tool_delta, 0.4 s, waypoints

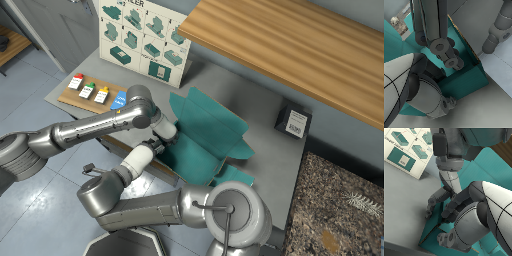R -72 648 180, 26 91 32, 57 -41 71, 30, tips 15 28 134, 25 74 136, 6 74 136, -11 74 131. L -31 711 252, -6 99 9, -86 -9 51, 4, tips 17 -42 132, 25 -61 134, 7 -63 133, -11 -65 130. Base. Camera 738, 11 91 40, 99 -12 0

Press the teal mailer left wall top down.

R500502503500500500501t500500500i500500500r500500500 L501502513499501500496t503472487i498514494m500506498r500503499 B500500500
